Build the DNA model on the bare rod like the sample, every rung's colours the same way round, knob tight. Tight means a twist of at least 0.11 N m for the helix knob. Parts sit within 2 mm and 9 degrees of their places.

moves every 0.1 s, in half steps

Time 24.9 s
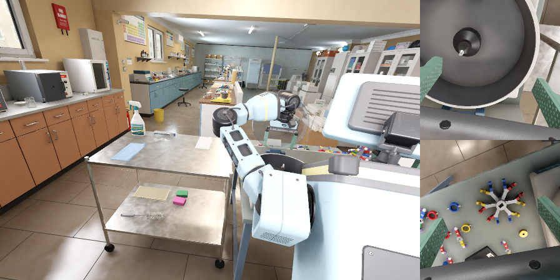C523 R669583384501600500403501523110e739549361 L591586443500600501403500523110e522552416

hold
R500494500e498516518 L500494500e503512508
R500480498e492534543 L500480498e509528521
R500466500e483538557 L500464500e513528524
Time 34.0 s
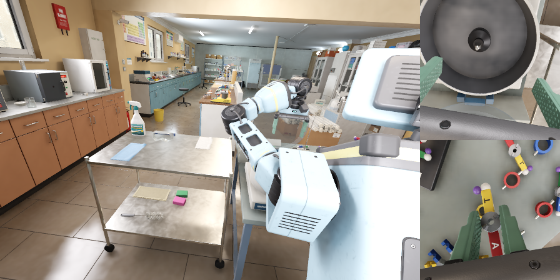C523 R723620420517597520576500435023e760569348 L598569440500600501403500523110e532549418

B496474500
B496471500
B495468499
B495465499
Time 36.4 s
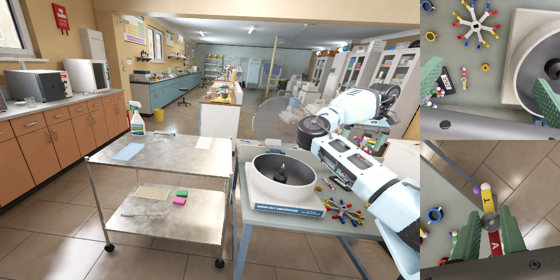C523 R785620395517597519576500434023e823569322 L661569415500600501403500524110e596549392

hold
hold
hold
hold
L525516491496486501460e512484500
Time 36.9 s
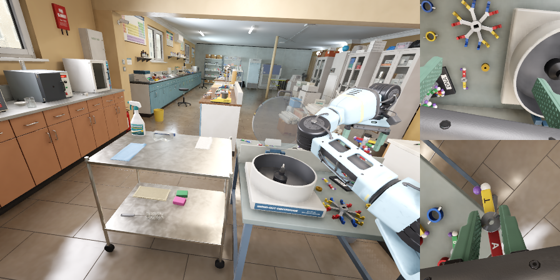C523 R785620394517597520576500434023e823569322 L661569415500600501403500524110e596549392

L554534481492468501460e524472501
L579546471490454501460e538462501
L590556468488446500460e553474507
L594560465486440498460e560496514
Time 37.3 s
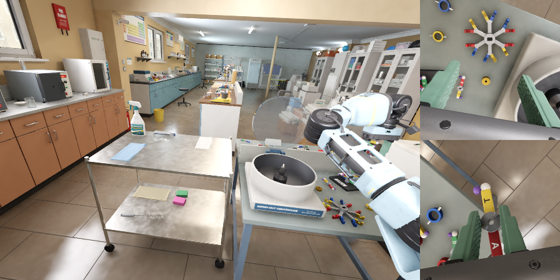C523 R785620394517597519576500434023e823570322 L676579409500600494400500493064e604543393

L594560465485440496472e561516518
L592558467485440494500e557520517
L587556470483440492500e547534516
L581554473483440490500e538542515
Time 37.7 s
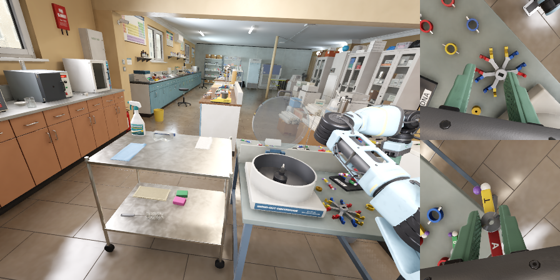C523 R785620394517597520576500434023e823569322 L696591403509598484413500451036e616547397

L576554478482440486500e524538511
L572550482486442484500e517530508
L570552482485442482500
L571552484487442480500
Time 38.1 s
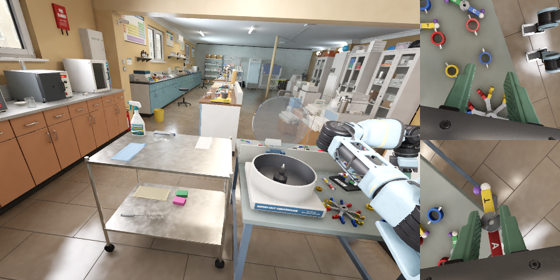C523 R785619394517597520576500434023e823569322 L712603398527594480442500418036e621555399

L569554489489442477500
L571556488493444477500
L571560490495444476500
L574562492497444476500
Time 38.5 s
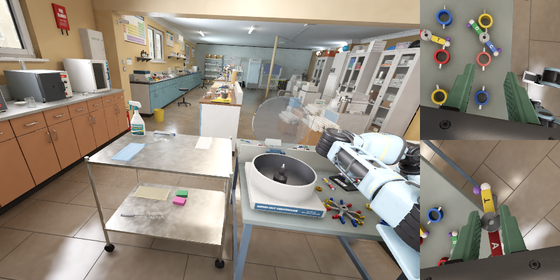C523 R785620394517597519576500434023e823569322 L727615396549587490481500402036e624562400

L570562495499446476500
L564560495501452478500
L558558496501458480500
L548554496502468484500
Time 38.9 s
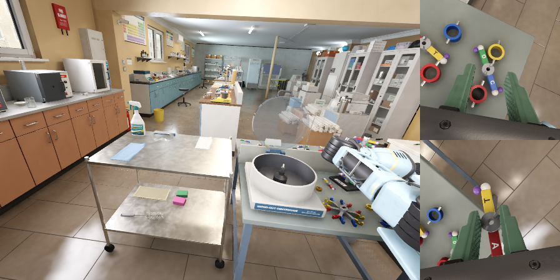C523 R785620394517597519576500434023e823569322 L741628395562578510516499401036e632569400

L534546497505476489500
L518526500
L506508501502496498500
hold
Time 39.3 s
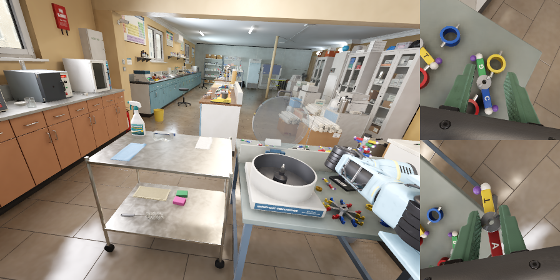C523 R785620394517597520576500434023e823569322 L746634395564574518527500404036e637577399

hold
L502520502e506510497
L506540501e510518497
L508550501
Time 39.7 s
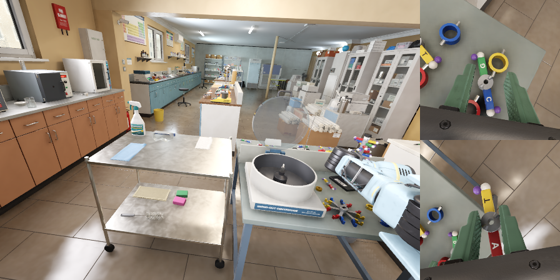C523 R785620394517597520576500434023e823569322 L746638395564574518527500404036e638579398

L508546501500502500500
L506540501
L504536501
L502526500
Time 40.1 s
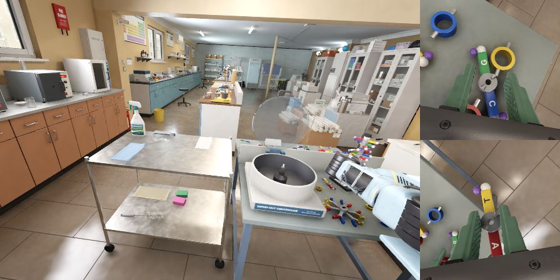C523 R785620394517597520576500434023e823570322 L748647395565574517526500403036e639585397

L502518500
L502510500
L502506500
hold
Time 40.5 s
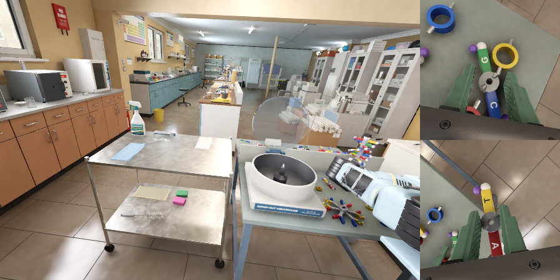C523 R785620394517597520576500434023e823570322 L748650395565574517526500403036e640587397

L500502500
hold
hold
L500500500500500500464
hold
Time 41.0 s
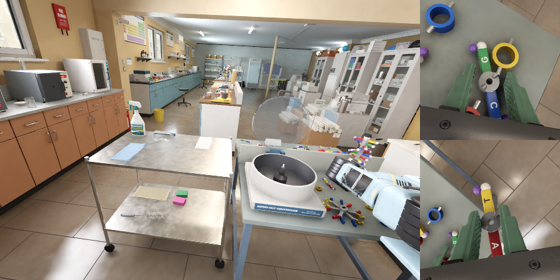C523 R785620394517597520576500434023e823570322 L748650395565574517526500403031e640588397

hold
hold
R498496502500498500500 L498494500
R491472511502492498500 L496472501e495478505
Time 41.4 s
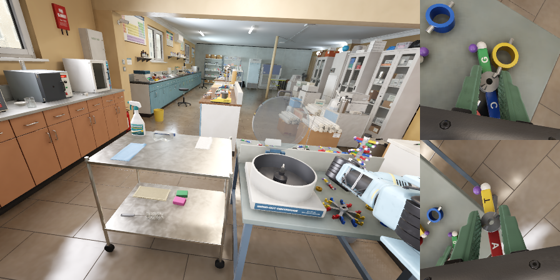C523 R785619395517597520576500435023e823570322 L748650395565574517526500403021e640587397

R483442523504484497500 L492448499e491460509
R472416534507476495500 L483438494498506502500e484446512
R467404541507470495500 L472440490499514506500e475440511
R466394545509468495500 L455430482498522512500e467418511
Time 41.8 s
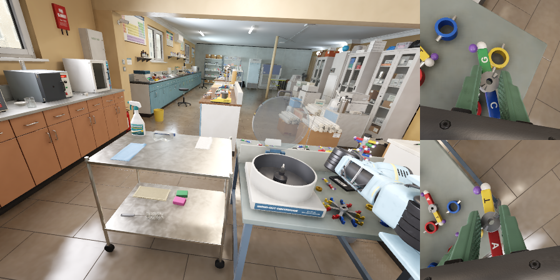C523 R780603401516595526586500448023e820563327 L745638394564576514521500402021e636577399

R464392545509468495500 L438420476497528521500
R463390543509468495500 L427412469496526529500
R463392543510468497500 L425410468497522535500
R464392545512468498500 L423410466499520538500
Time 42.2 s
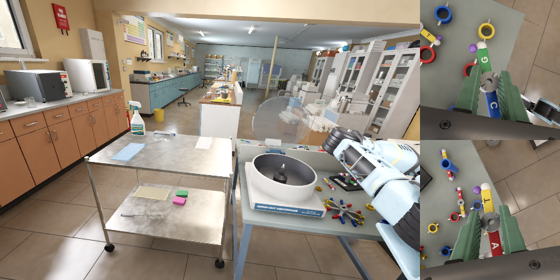C523 R772580411511593536595500470023e814554335 L730620388550587502504500400021e629557399

R466392545512468498500 L423410466499520538500
R464392545512468498500e460450530 L424408464500530532500
R462392544512468498500e455446528 L426410462501540524500
R463398541512470498500 L431418465502546514500
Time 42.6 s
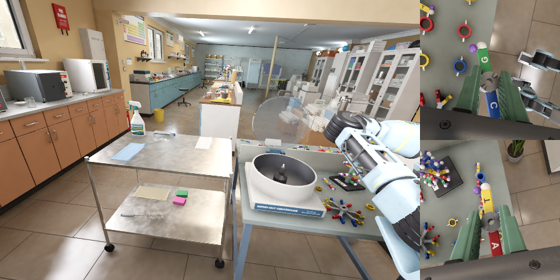C523 R766560419504590544600500490023e805543341 L716603381530595496486500401021e623543396

R469412537510474499500 L441430468501546506500
R476430530508480501500 L454446474500540502500e464484491
R483448521506486501500 L467462482500530502500
R491472511504492499500 L483480490498516502500
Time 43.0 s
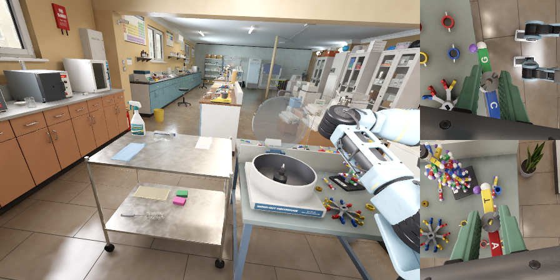C523 R759542426496587549600500508023e797536346 L704590375524596489457501410021e615539394

R499490504
L500500502500500500500
hold
hold
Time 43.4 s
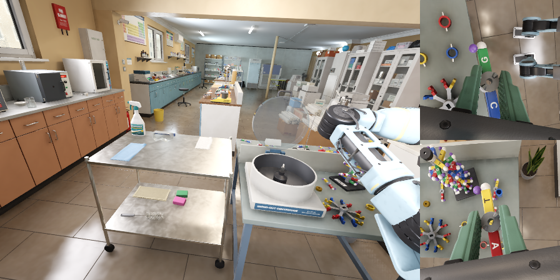C523 R758540427495586550599500510023e796536346 L703588374523597488453500412021e615539394

B500502504
B501505512
L498500500 B501509521
B502512530
